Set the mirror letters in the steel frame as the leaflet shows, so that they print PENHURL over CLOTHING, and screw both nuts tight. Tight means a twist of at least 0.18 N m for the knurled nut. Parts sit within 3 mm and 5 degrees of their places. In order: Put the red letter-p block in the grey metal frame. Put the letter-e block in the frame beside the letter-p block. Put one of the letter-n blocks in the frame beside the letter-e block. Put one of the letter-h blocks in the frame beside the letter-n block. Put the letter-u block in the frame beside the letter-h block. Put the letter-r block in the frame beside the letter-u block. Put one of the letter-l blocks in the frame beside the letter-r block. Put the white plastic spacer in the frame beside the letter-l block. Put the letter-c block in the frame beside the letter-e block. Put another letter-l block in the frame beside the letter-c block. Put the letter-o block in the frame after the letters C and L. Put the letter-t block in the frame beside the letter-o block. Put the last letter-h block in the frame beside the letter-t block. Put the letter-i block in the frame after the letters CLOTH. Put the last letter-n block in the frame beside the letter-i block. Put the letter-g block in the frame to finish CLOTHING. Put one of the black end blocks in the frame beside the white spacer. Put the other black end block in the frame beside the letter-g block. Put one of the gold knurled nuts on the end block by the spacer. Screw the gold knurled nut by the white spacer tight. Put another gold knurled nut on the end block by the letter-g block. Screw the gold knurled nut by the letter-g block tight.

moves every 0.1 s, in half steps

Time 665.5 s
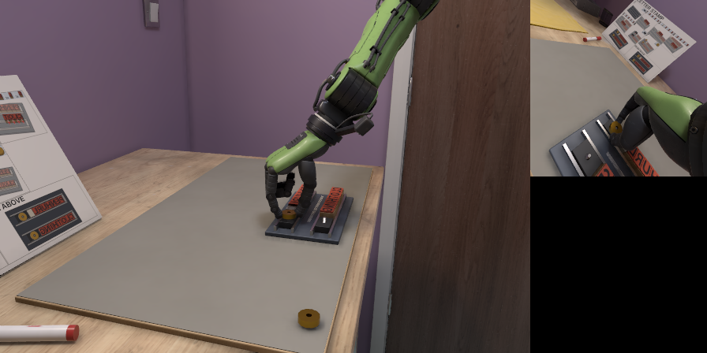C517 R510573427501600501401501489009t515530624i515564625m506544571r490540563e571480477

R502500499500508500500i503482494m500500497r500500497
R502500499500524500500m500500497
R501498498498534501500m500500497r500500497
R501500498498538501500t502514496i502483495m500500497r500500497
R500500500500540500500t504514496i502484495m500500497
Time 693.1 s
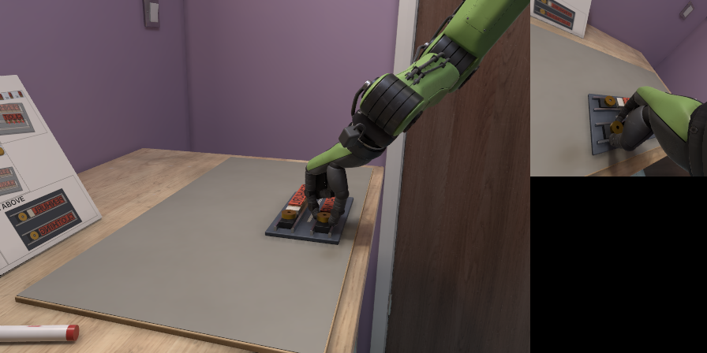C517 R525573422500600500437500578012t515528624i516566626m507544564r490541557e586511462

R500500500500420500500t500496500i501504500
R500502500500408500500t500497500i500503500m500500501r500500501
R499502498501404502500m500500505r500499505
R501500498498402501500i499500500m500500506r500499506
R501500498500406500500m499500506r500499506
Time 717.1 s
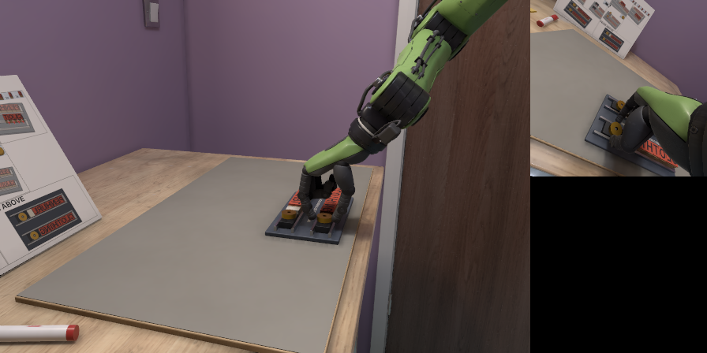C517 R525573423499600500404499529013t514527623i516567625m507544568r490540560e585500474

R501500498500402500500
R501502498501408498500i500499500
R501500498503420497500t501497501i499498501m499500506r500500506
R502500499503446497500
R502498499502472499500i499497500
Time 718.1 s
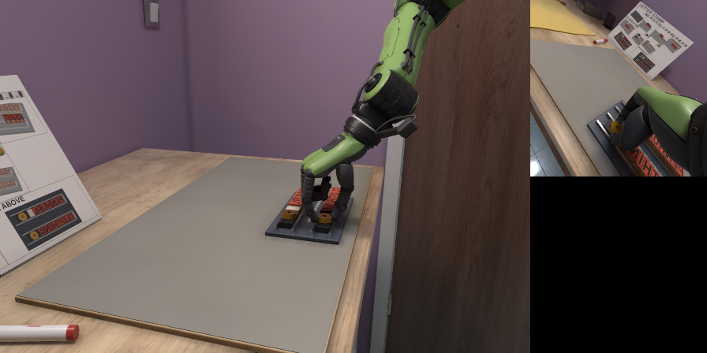C517 R525573423500600499400500498008t515530623i515563625m506544570r490540563e579484481

R500498500500594500500t503524491i505476490m500500497
R499498498502598499500t502521492i504479492m500500497r500500497
R499498498499596498500t502517494i502482493m500500497r500501497
R498498499500588500500t505515496i496483494m500500497
R500498500502576499500m500500497r500501497
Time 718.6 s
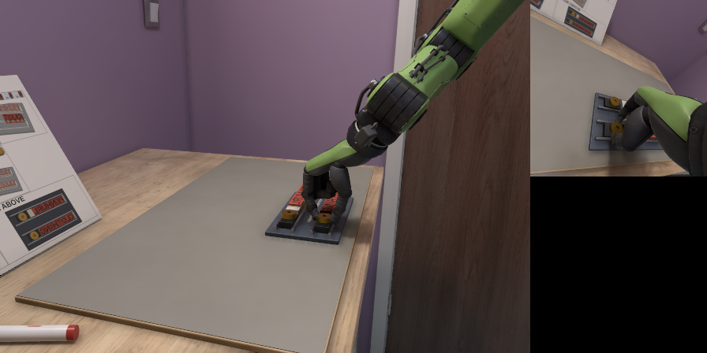C517 R525573422500600499430501572008t514530623i516564625m506544566r490541558e586508466

R501498502501554502500t505515496i501484495m500500497
R501498502501530502500t504513496i502486495m500501498r500501498
Rt505511497i502487496
R501500504502504499500t505509498i501489497m500501499r500501499
hold
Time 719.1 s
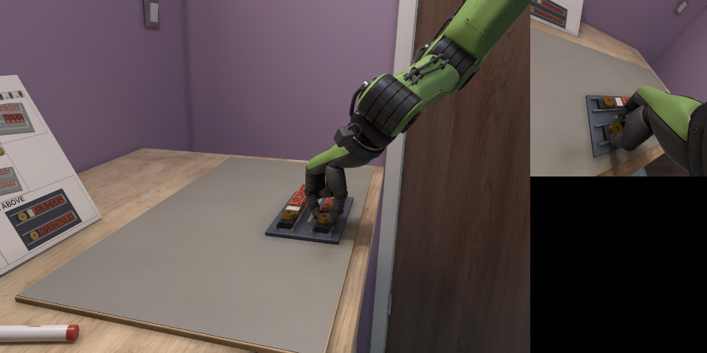C517 R525573422499600499446500584010t514529624i516564625m506545563r490543556e585513459

hold
R500500500500494500500t503508498i500493498
R501500502499482498500t501502499i500498499
R501500502499458498500t500499500i501501500
R500500500499436498500t499498500i500503500
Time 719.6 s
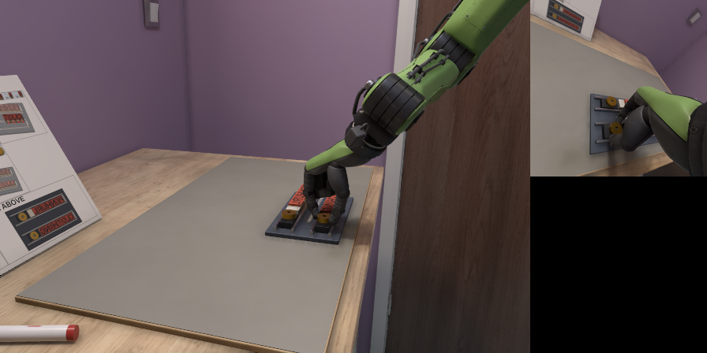C517 R525573423500600500434500575012t515528624i516564625m506545562r490543556e586510463

R500500500500418500500t499497500i501504500
R500500500501406502500i500503500
R500500500501402502500
R501500498498402501500t500499500m500499503r500499502
R503500495499408498500i499501500m500499507r500499505
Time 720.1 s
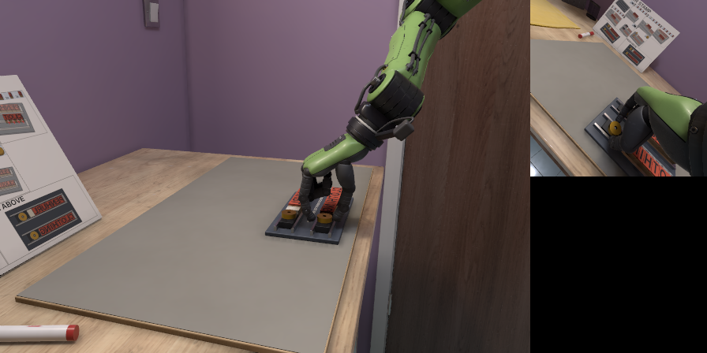C517 R525573423499600500400499506016t514525624i516568625m506545563r490543556e581490480

R503500495503418497500t501504500i499498500m500499511r500498510
R501498498504444499500i499497500
R500498500502470499500
R500500500500494500500t500499500i499500500
R502500499498514501500t501510497i502490497m500500499r500500499
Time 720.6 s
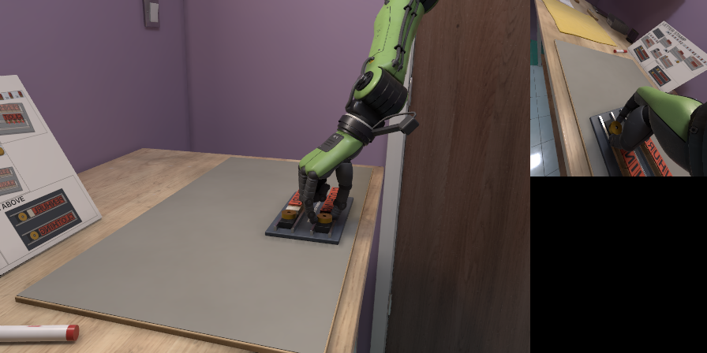C517 R525573423500600502406501465013t515527624i515567625m506543574r490541566e574477482

R502500499496542501500t501516495i502484495m500500497r500500497
R500500500494566502500t501512497i502488497
R499498498496584501500t502514496i502485496m500500497r500500497
R499498498498592501500t503517495i502484495m500500497r500500497
R499498498500596500500t504519494i502482494m500500497
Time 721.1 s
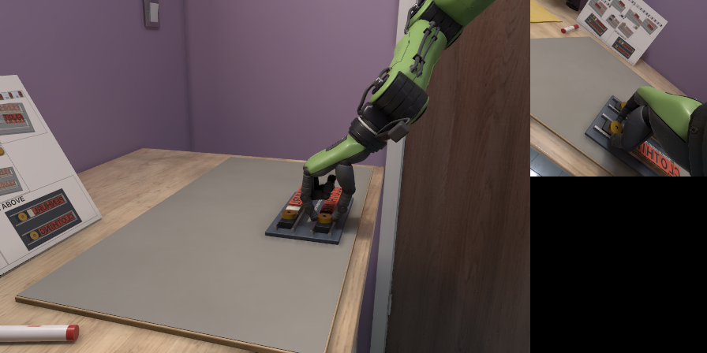C517 R525573423499600499405500530009t514530623i516564625m506544569r490541561e584494477

R498498499501596498500t504521493i502481493m500500497r500500497
R498498499502590499500t505523492i504479492m500500497
R498498499500580500500t504518495i503484495m500500498
R498498501501556502500t502506499i501495499m500500501r500500501
R498498501501532502500t501499500i499501500m500500502
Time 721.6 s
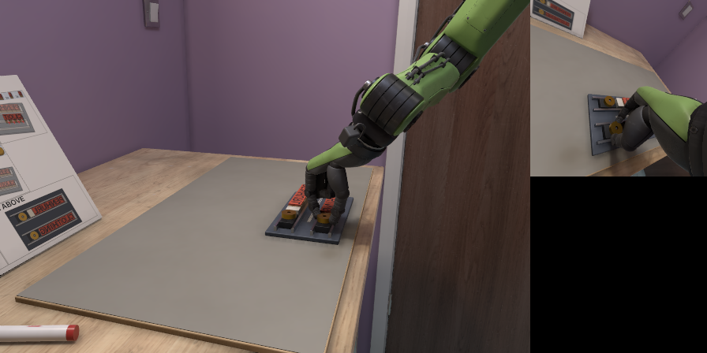C517 R526573422499600499443500582010t512529624i516564625m507543567r490541559e586512461

R499500502500506500500t501498500i498502500
R499500502500486500500t501498500i499503500
R499500502501458498500
R500500500501434498500i500501500
R500500500500416500500
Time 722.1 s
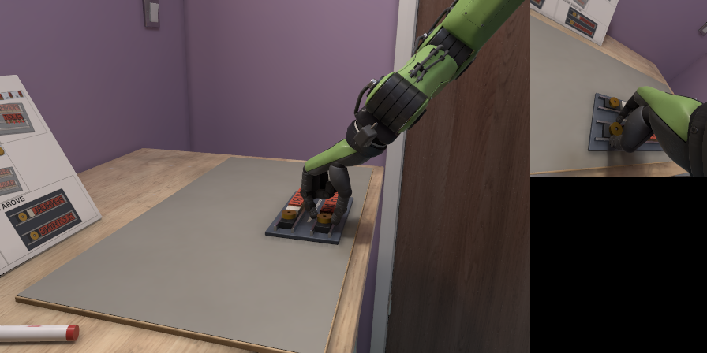C517 R525573423500600500420500561014t514526624i515567625m507544568r490541560e586508466

R502500499501408502500
R502500499499402502500t501500500m500500501r500500501
R501500498498402501500
R501500498501408498500t500499500m500500502r500500502
R501500498503420497500t501503500i500497500m500500506r500500505
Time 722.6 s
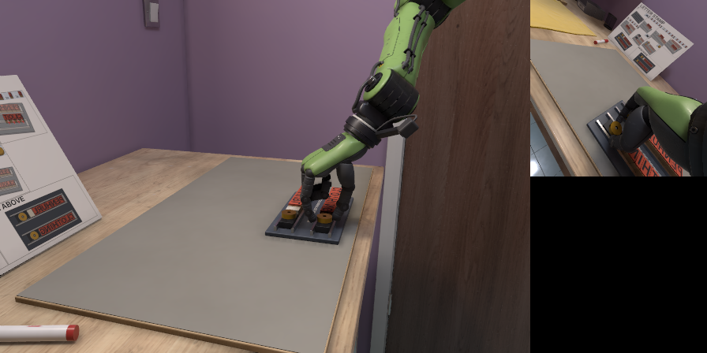C517 R525573423500600501402500482014t514526624i515567625m507543569r490541562e579485481

R502500499503444497500t501504500m500500505
R502500499502470499500t502514497i502487497m500500501r500500501
R500500500500494500500t503524492i504476491m500500497r500500497
R502500499498514501500t502521493i503479492
R502500499496542501500i503479492m500500497r500500497
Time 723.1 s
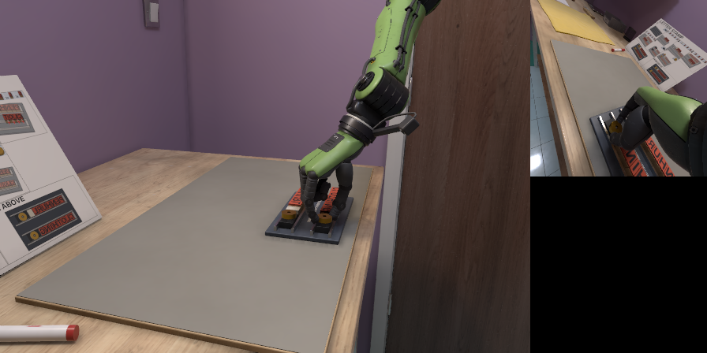C517 R525573423500600502404501470008t515531623i515564625m507543570r490541562e574478482

R500498500494566502500t502519494i503480493m500500497r500500497
R500498500497584503500t502518494i503482494m500500497
R500500500501594502500t503516495i503483495m500500497r500501497
R499498498500598500500t502515496i502486496m500500497r500501497
R498498501499596498500t502513496i502487496m500500497
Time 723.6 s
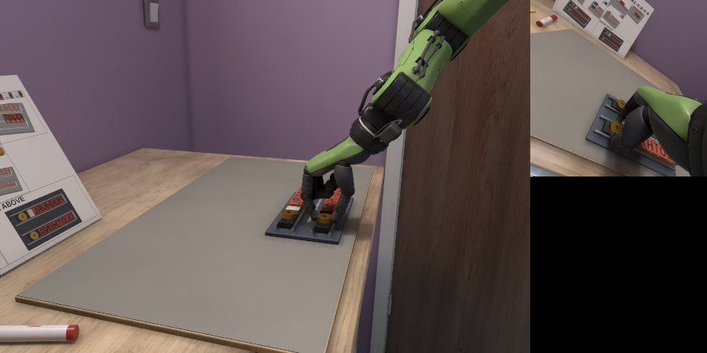C517 R526573423500600499411500546008t515531624i515564625m507543566r490542558e586500474

R498498501500590500500t502512496i502487496m500500497r500501498
R498498501502580499500t502511497i502489497m500501498
R499498502502556501500t502510497i501490497r500501499
R499500502501532502500
R501500502501514502500t505511497m500501499
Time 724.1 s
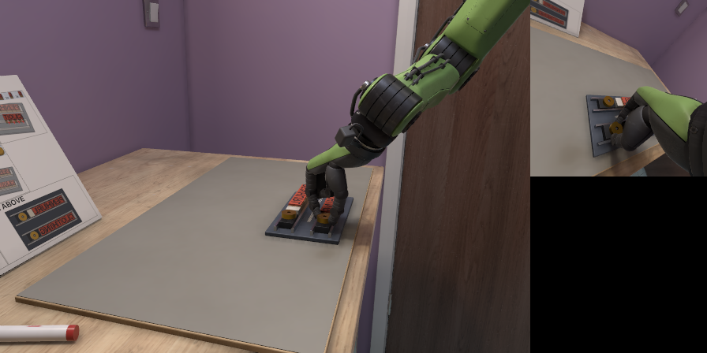C517 R525573422499600499446500584009t513530624i515564625m507544563r490543556e586512460

hold
hold
Rt505513497i502489497
Rt503510498i501492498
R501500502500492500500t501503499i500497499
R501500502501480498500t500499500i500501500
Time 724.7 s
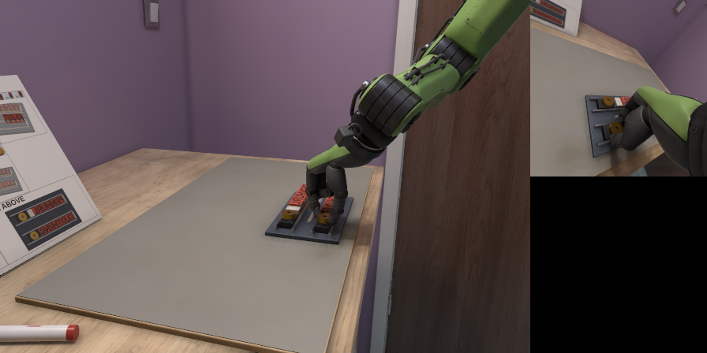C517 R525573423499600499445500583010t514529624i515564625m507545562r490543556e586512460

R501500502501458498500t500498500i500502500
R500500500499436498500t499497500i500504500
R500500500500416500500
R500500500501406502500i500502500
R501500498499402502500
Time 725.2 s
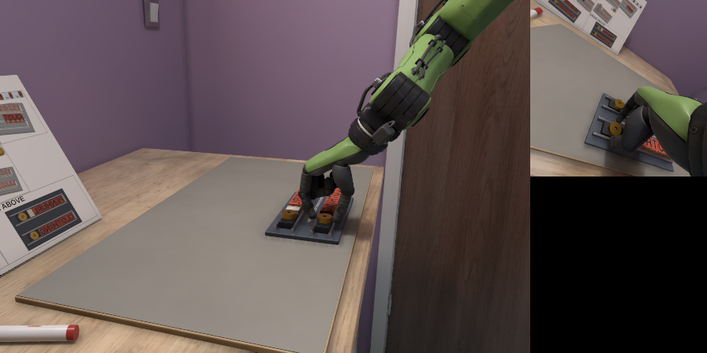C517 R525573423500600501408500539016t513525624i515568625m507545562r490543556e585500474

R501500498498402501500t501499500m500499505r500499504
R503500497501408498500i500501500m500499506r500498506
R503500497503420497500m499500506r500497507
R501500498503444497500t501499500m499500506r500499505
R499498498502468499500i500501500m500499505r500500504
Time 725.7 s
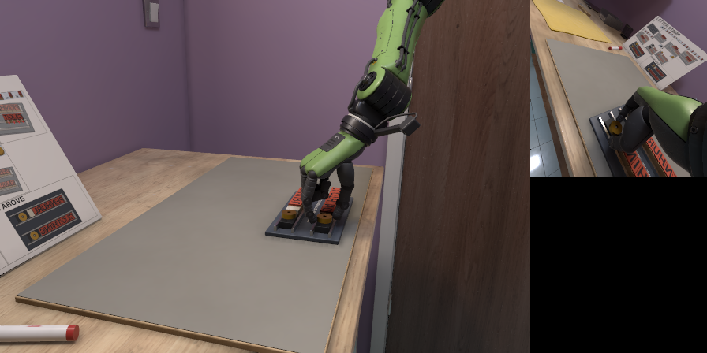C517 R525573423500600502405501468017t514524624i515569625m506544569r490540563e574478482

R499498498500486500500m500499504
Rm500500502
Rm500500502r500500501
R500500500
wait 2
Rt500503500i499498500
Rt500504500i499497500
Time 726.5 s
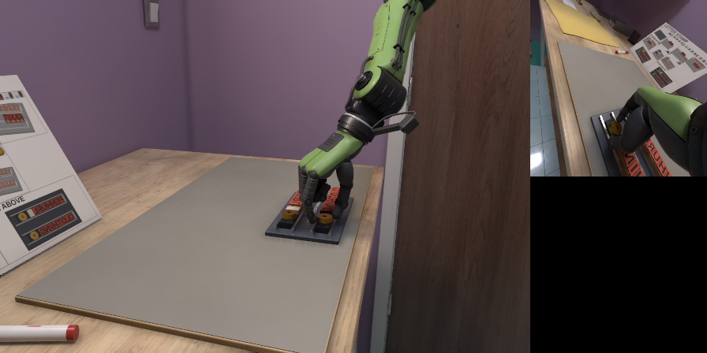C517 R525573423500600502408501462017t515524624i515570625m507543574r490540566e573477482

Ri500497500
Rt500503500i500496500
Rt500503500i500496500
Rt500500501i500501500
Rt501509497i502490497m500500499r500500499
Rt502516495i503483495m500500497r500500497
R500500500500502500500t501511497i502488497
R501500498498518501500t501511497i501488497m500500497r500500497
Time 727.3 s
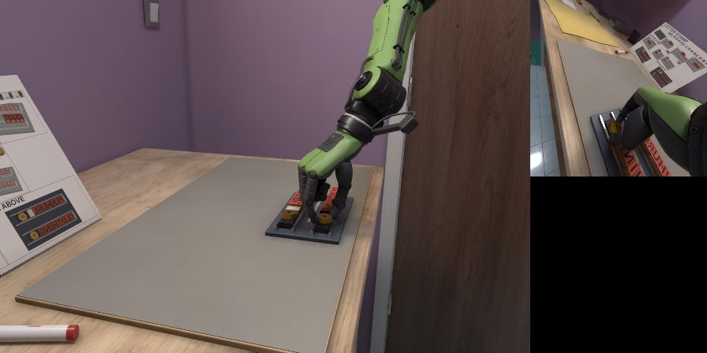C517 R525573423500600502407501462009t515530624i515565625m507543572r490540564e573477482

R501500498496540501500m500500497r500500497
R501500498496564501500t502513497i502488497m500500497
R499500498496580501500t504515496i502486496m500500497r500500497
R499500498498590501500t505517495i503485495m500500497r500501497
R499500498500596500500t506518494i502484495m500500497
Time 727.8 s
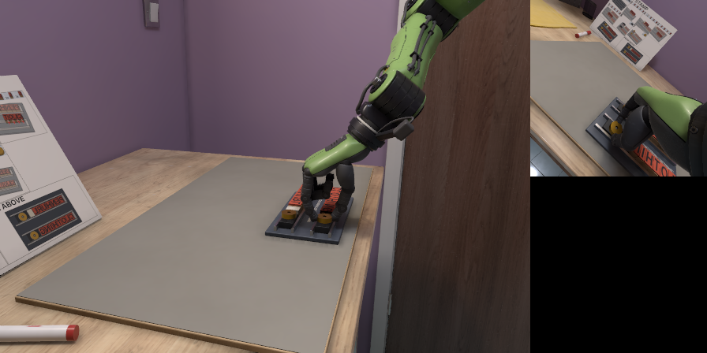C517 R525573423499600499402500518009t512530624i516564625m507543567r490541559e583493478

R498498499501598498500t507521493i503482494m500500497r500501497
R498498501501596498500t507521493i502481493m500500497
R498498501500584500500i502482494m500501498r500501498
R501498502501566502500t509520494m500501498
R501498502501540502500t511519494i501483494m500501499r500501499
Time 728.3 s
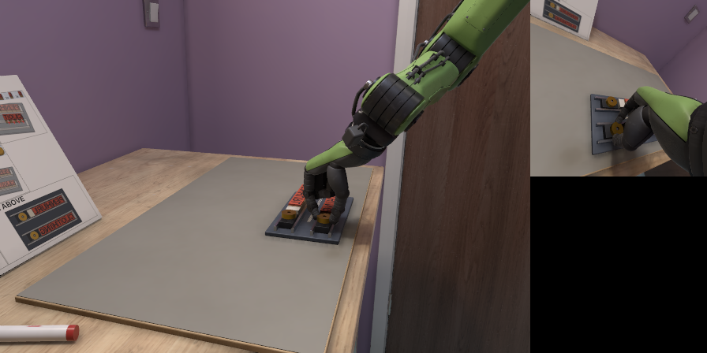C517 R525573422499600499440500580008t509531623i517563625m507544563r490542556e586512461

Rt512518495i501485495m500501499
Rt513517495i501486496
Rt513516496i501488497
Rt512515496i501489497
R500500500t511513496i501490497
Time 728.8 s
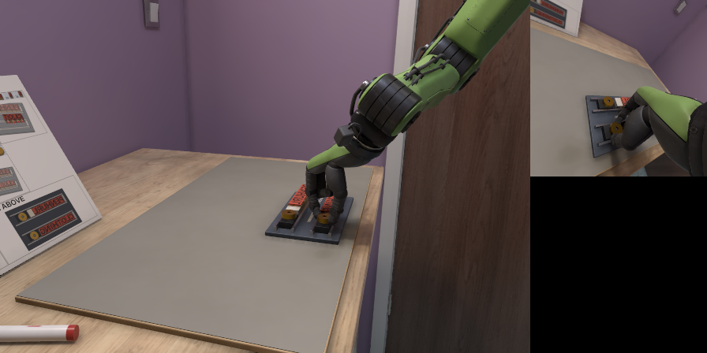C517 R525573422499600499446500584009t512530624i516564625m507545562r490543555e585513459

R500500500502498499500t505507499i500495499
R501500502501490498500t499500500i500499500
R501500502499472498500t499499500i500501500
R501500502499446498500t499498500i500503500
R502500499500424500500t500497500i500504500
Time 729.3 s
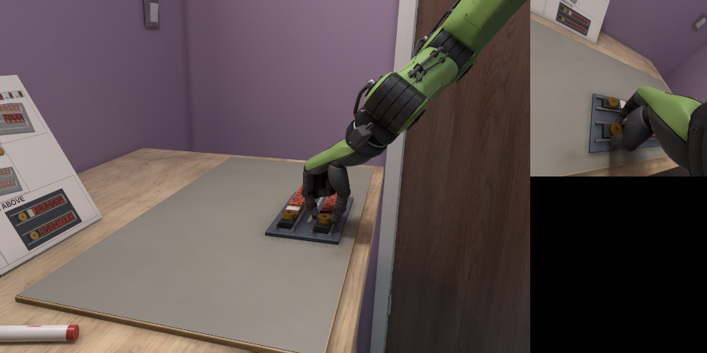C517 R525573423500600500430500571013t512527624i516565625m507545562r490543555e586509464

R502500499500412500500
R502502499499404502500t500498499
R499502498498402501500t502498500i500501500m500499504r500499504
R501500498500406500500m500498507r500499505
R501500498501412498500t502499500i499501500m500499508r500499506
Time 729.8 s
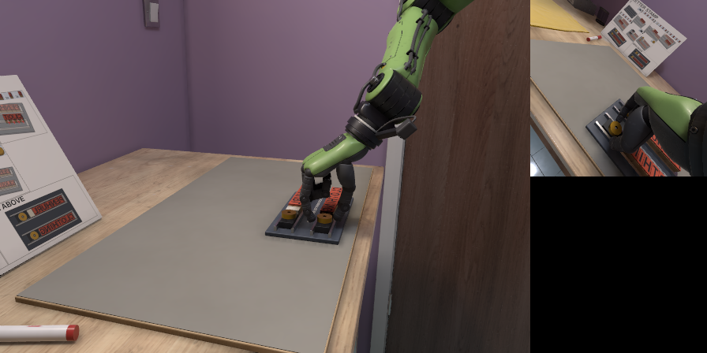C517 R525573423500600501401500490017t513524624i516569625m507543568r490542559e580487481

R501500498503430497500t502500500m499500506r500499506
R501500498502456499500m499500505r500499505
R499498498502478499500m500500502r500499504
R500498500m500500502
hold
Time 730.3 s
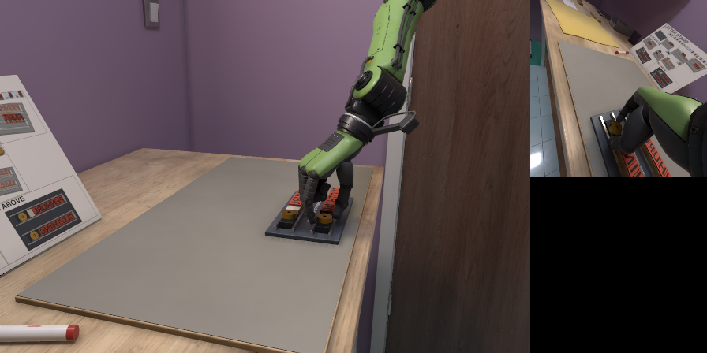C517 R525573423500600502408501462018t515524624i515570625m506543573r490540566e573477482

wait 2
Rt500504500i500496500
Ri500495500
Rt500504500i500495500
Rt500504500i500499500
Rt501505499i501492498r500500499
Rt501512497i502486496m500500497r500500497
R502500499500502500500t501508498i502489497
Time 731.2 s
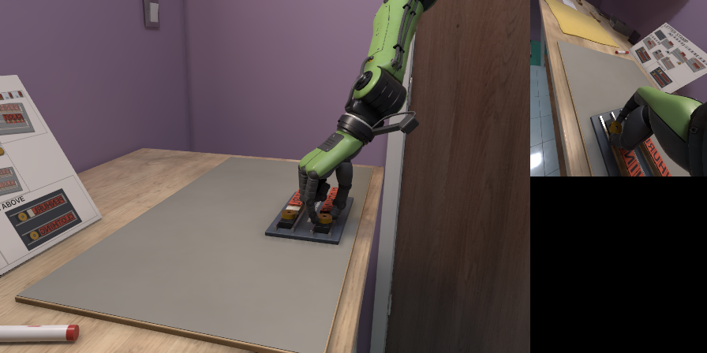C517 R525573423500600502408501462010t515529624i515565625m506543572r490540564e573477482

R501500498498518501500t501508498i502489497m500500497r500500497
R501500498496538501500i501489497m500500497r500500497
R501500498494562502500t501511497i501488497m500500497
R501500498496580501500t502512496i501487496m500500497r500500497
R499500498498592501500t504514496i502486496m500500497r500501497
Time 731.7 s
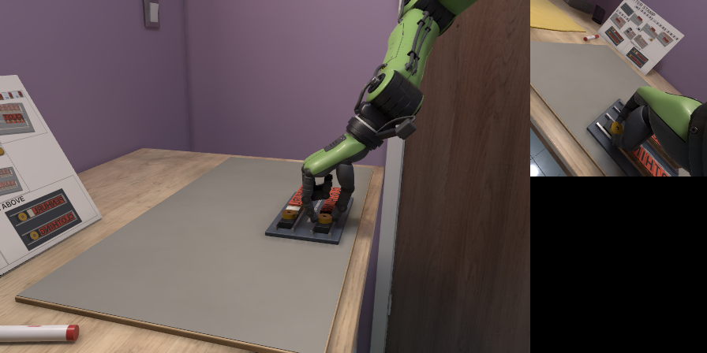C517 R525573422500600499400500509008t511530623i515564625m506543568r490541560e581488480

R500498500502596499500t506514496i502485495m500500497
R501498502501598498500t508515496i502484495m500500497r500501497
R501498502501596498500t510514496m500500497
R501498502502584499500t511514496i501486495m500501498r500501498
R502498499501566502500t512513497i501487496
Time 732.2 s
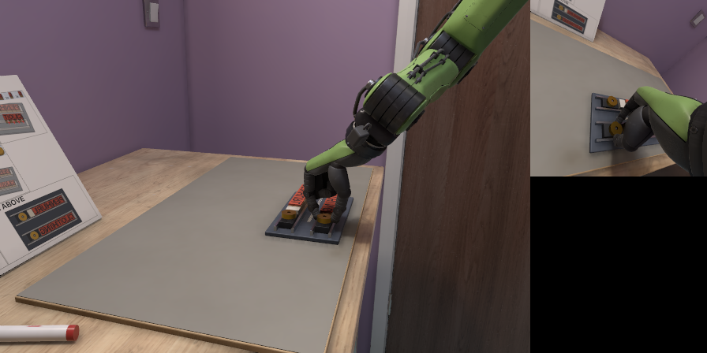C517 R525573423500600499436500577008t508531623i516564625m506544563r490542556e586510463

R499498498501540502500t513511497i501488496m500501499r500501499
Rt515511498
Rt515510498i500488496
hold
R500498500502498499500t502508498i501491497
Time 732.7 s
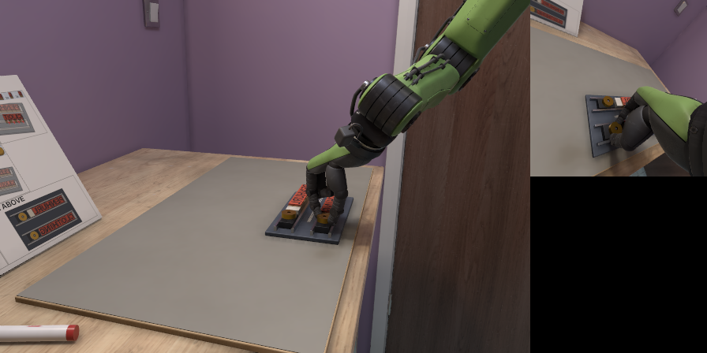C517 R525573423499600500445500584010t515529624i515563625m506545562r490543555e585513459

R498500501499470498500t496503499i501498500
R500500500499442498500t494500499i501502500
R502500499499426498500t496499499i501504500
R502500501500422500500t496497499i500504500
R500500500501420502500i500504501
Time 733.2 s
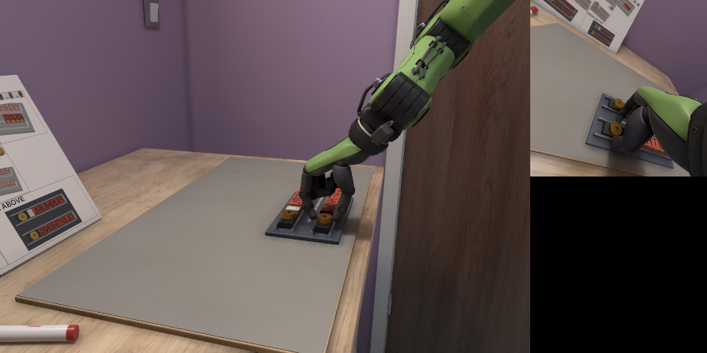C517 R525573423500600500410500543014t508527623i516568625m506545562r490543555e586503471

R499500498501422502500t501497501m500499502r500499502
R501500498498430501500t504498501i500501500m500499506r500499505
R502500499498440499500t505499501m500500507r500499505
R502500499499456498500t504499501i499500500m500500506r500499505
R502500499500472500500t503500501m500500506r500499505
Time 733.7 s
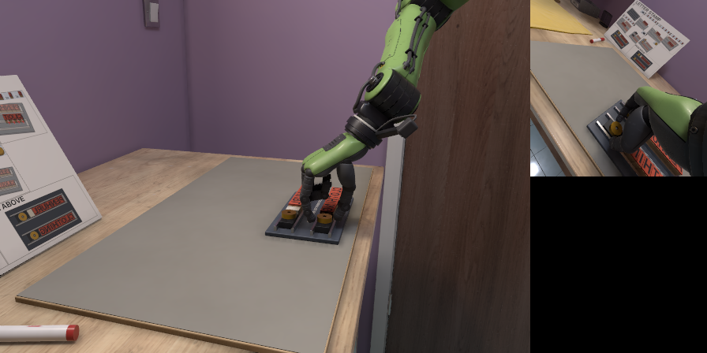C517 R525573422500600500400500492018t513524624i515570626m506544570r490541561e579486481

R500500500500488500500t502500500m500500502r500499505
R500500500500496500500m500500502
Rm500500502
hold
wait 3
Rt500503500i500494499
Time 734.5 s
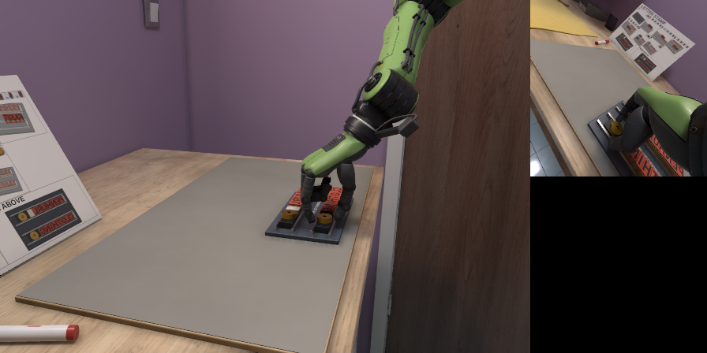C517 R525573423500600500401500488017t515524624i515570626m507543574r490540566e578484482

Rt500504500i500493499
hold
Rt500504500i500501500
Rt500503500i500501500
Rt501508498i502490497m500500499r500500499
Rt502518494i503479493m500500497r500500497
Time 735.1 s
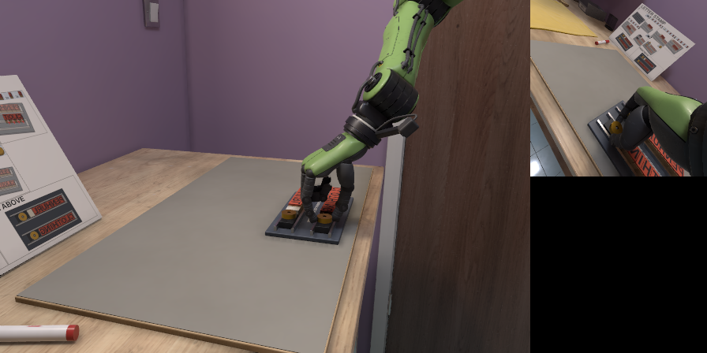C517 R525573423500600500401500488011t515529624i515567625m507544574r490540566e578484482

Rt502524491i504474490
R499500498500504500500m500500497r500500497
R501498498500516500500m500500497r500500497
R501498498498530501500t502525491i505474490m500500497
R499498498498538501500t503523491i505475490m500500497r500500497
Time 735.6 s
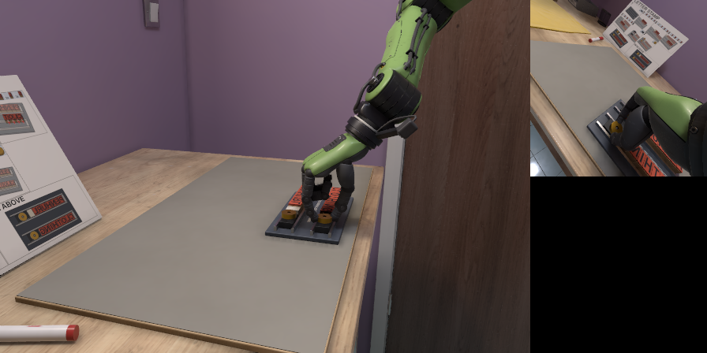C517 R525573422500600499400500499008t514531624i515564625m507544569r490541561e580487481

R500498500500538500500t504522492i504477491m500500497r500501497
R500498500502538499500t505520493i502479492m500500497
R499498496502538499500m500500497r500501498
R499500498502540499500i502480493m500500497r500501498
R500498500500540500500t509518494i502482494m500501498
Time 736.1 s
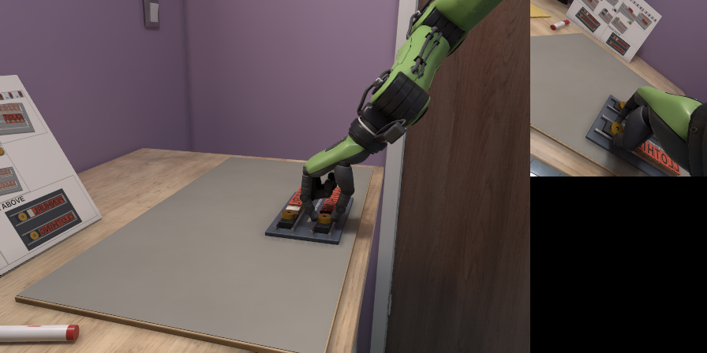C517 R525573422500600500405500530008t510531623i516563625m507544565r490542557e585499475

R502498501500540500500t511517495i502484495m500501498r500501499
R501498502500540500500t512516496i501485495
R502498499502540499500t512515496i500486495
R502500499502536499500t513514496
R502500499500524500500t514514496i500487496
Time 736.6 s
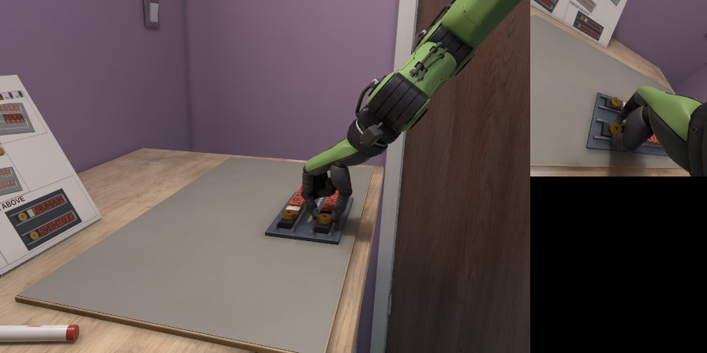C517 R526573423500600500422500563008t510531623i515562625m507545562r490543556e586507467

Rt512513497i501489497
hold
hold
Rt506506498i501494498
Rt500500499i500499500
Rt500498500i500501500
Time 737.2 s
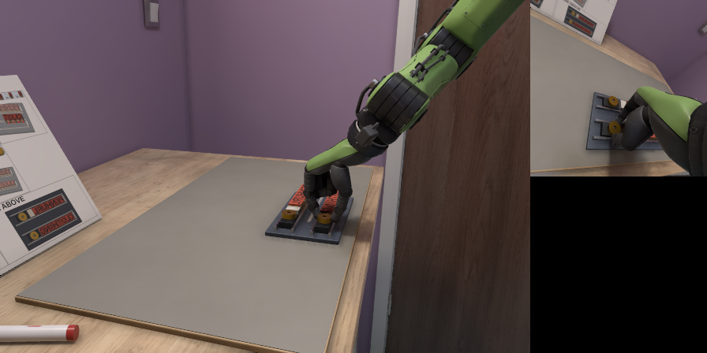C517 R526573423500600500425500566008t511530623i515563625m507545562r490543556e586508466

Rt501497500i500503500
Rt502497501i500504500
Rt502497500
Rt501497500i500502500
Rt501498500i500502500m500499503r500499503
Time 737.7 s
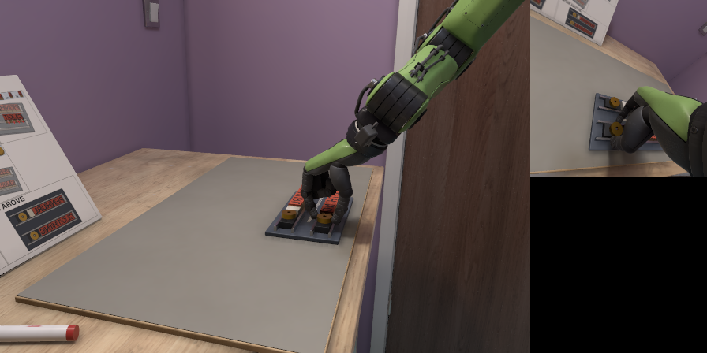C517 R525573422500600499425500566015t512525624i515567625m507545562r490543556e586508466

Rt502498500i500502500m500499506r500499505
Ri500502500m499500507r500499505
R500490500t502499500m499500506r500499506
R500476500503500503500m500500506r500499505
R504458501505500505500t501500501m500499504r500499504
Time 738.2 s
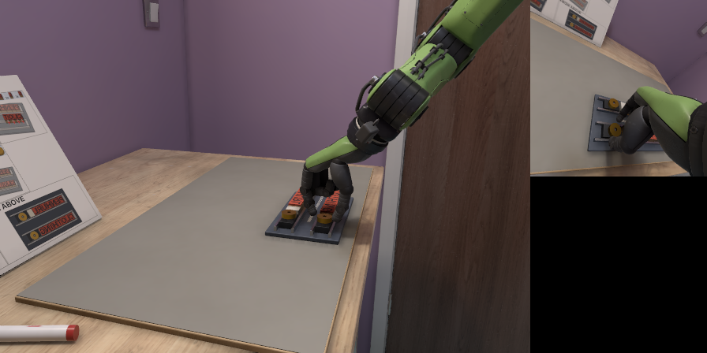C517 R525570422499600500425499566018t514524624i515570625m506544571r490541564e586507466

R511440503508500506500m500500502
R522428511508500508500m500500501
R536422519509500510500
R546428525507500511500
R552440525506500509500
